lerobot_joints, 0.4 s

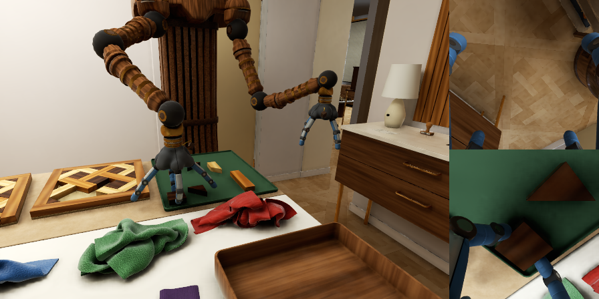R joints 40 76 -117 66 88 -60 35, 769 -347 31, 0 0 -100, 100 -9 0, 54, tips 0 -37 178, 138 0 164, 0 36 178, -138 0 164. L joints 10 25 6 91 -3 -116 74, 680 392 117, 0 0 -100, 0 -100 0, 195, tips 0 110 179, 110 0 179, 0 -110 179, -110 0 179. Torso joints 463. Base. Camera 1557 -540 466, -85 41 -32, 43 90 1
{"right_j1.pos": 39.8, "right_j2.pos": 76.5, "right_j3.pos": -117.4, "right_j4.pos": 65.8, "right_j5.pos": 87.9, "right_j6.pos": -59.5, "right_j7.pos": 34.9, "right_grip.pos": 28, "right_thumb_x.pos": 0.0, "right_thumb_y.pos": -37.3, "right_thumb_z.pos": 178.2, "right_index_x.pos": 137.8, "right_index_y.pos": -0.2, "right_index_z.pos": 164.1, "right_middle_x.pos": -0.1, "right_middle_y.pos": 36.3, "right_middle_z.pos": 178.2, "right_ring_x.pos": -138.1, "right_ring_y.pos": 0.0, "right_ring_z.pos": 163.8, "left_j1.pos": 10.2, "left_j2.pos": 24.6, "left_j3.pos": 5.6, "left_j4.pos": 91.2, "left_j5.pos": -2.5, "left_j6.pos": -115.5, "left_j7.pos": 73.6, "left_grip.pos": 100, "left_thumb_x.pos": 0.0, "left_thumb_y.pos": 109.7, "left_thumb_z.pos": 178.8, "left_index_x.pos": 109.7, "left_index_y.pos": 0.0, "left_index_z.pos": 178.8, "left_middle_x.pos": 0.0, "left_middle_y.pos": -109.8, "left_middle_z.pos": 178.8, "left_ring_x.pos": -109.8, "left_ring_y.pos": 0.0, "left_ring_z.pos": 178.8, "t1.pos": 463.0, "forward.pos": 0.0, "left.pos": 0.0, "turn_left.pos": 0.0}

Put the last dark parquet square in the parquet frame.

{"right_j1.pos": 40.8, "right_j2.pos": 78.0, "right_j3.pos": -116.6, "right_j4.pos": 68.3, "right_j5.pos": 87.9, "right_j6.pos": -60.9, "right_j7.pos": 35.9, "right_grip.pos": 20, "right_thumb_x.pos": 0.0, "right_thumb_y.pos": -26.2, "right_thumb_z.pos": 173.7, "right_index_x.pos": 125.2, "right_index_y.pos": -0.2, "right_index_z.pos": 172.6, "right_middle_x.pos": -0.1, "right_middle_y.pos": 19.9, "right_middle_z.pos": 171.3, "right_ring_x.pos": -125.5, "right_ring_y.pos": 0.0, "right_ring_z.pos": 172.2, "left_j1.pos": 10.2, "left_j2.pos": 24.6, "left_j3.pos": 5.6, "left_j4.pos": 91.2, "left_j5.pos": -2.5, "left_j6.pos": -115.5, "left_j7.pos": 73.6, "left_grip.pos": 100, "left_thumb_x.pos": 0.0, "left_thumb_y.pos": 109.7, "left_thumb_z.pos": 178.8, "left_index_x.pos": 109.7, "left_index_y.pos": 0.0, "left_index_z.pos": 178.8, "left_middle_x.pos": 0.0, "left_middle_y.pos": -109.8, "left_middle_z.pos": 178.8, "left_ring_x.pos": -109.8, "left_ring_y.pos": 0.0, "left_ring_z.pos": 178.8, "t1.pos": 463.0, "forward.pos": 0.0, "left.pos": 0.0, "turn_left.pos": 0.0}
